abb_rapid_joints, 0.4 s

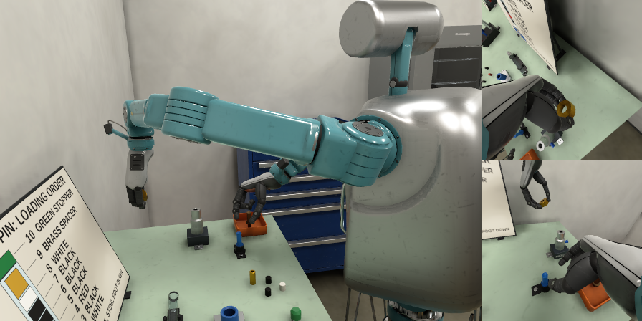R joints 80 8 -91 113 -154 73 -62, 407 155 90, -4 57 -82, 100 8 0, 21, tips 15 21 125, 15 72 126, 7 43 74. L joints 119 38 -118 64 107 -85 156, 619 333 166, 43 -36 -83, 56 -62 56, 30, tips 15 -25 124, 21 -71 125, 5 -69 124. Torso joints 281. Base. Camera -155 836 493, 62 -74 -27, -77 -63 -4
T_ROB_R: MoveAbsJ [79.7,7.6,-91.2,113.3,-153.7,73.1,-61.9], vmax, fine, tool0;
T_ROB_R: g_MoveTo 21.2;
T_ROB_R: Set_thumb [14.9,21.4,124.7];
T_ROB_R: Set_index [14.8,71.8,125.7];
T_ROB_R: Set_middle [6.6,43.4,73.5];
T_ROB_L: MoveAbsJ [118.8,37.7,-118.1,64.3,106.7,-85.2,156.5], vmax, fine, tool0;
T_ROB_L: g_MoveTo 30.1;
T_ROB_L: Set_thumb [14.6,-24.8,124.1];
T_ROB_L: Set_index [20.9,-70.5,125.1];
T_ROB_L: Set_middle [4.6,-69.1,124.5];
Set_torso [281.1];
Set_base [0.0,0.0,0.0];

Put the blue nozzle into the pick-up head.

T_ROB_R: MoveAbsJ [79.8,7.2,-91.3,113.0,-153.7,73.1,-61.9], vmax, fine, tool0;
T_ROB_R: g_MoveTo 21.3;
T_ROB_R: Set_thumb [15.1,21.8,124.6];
T_ROB_R: Set_index [14.7,71.6,125.6];
T_ROB_R: Set_middle [6.5,43.6,73.8];
T_ROB_L: g_MoveTo 15.1;
T_ROB_L: Set_thumb [16.4,-42.8,119.0];
T_ROB_L: Set_index [19.8,-57.5,122.0];
T_ROB_L: Set_middle [4.4,-64.0,122.8];
Set_base [0.1,0.0,0.0];
